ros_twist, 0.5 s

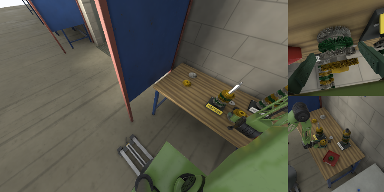R 744 -109 60, 78 -4 -63, 6 100 0, 104. Base. Camera -5 244 801, 44 40 -81, 67 -74 0

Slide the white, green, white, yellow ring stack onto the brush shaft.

twist: {linear: {x: 0.058, y: -0.003, z: -0.070}, angular: {x: 0.00, y: 0.00, z: 0.00}}
gripper: {position: 0.104}
cmd_vel: {linear: {x: 0.000, y: 0.000}, angular: {z: 0.000}}
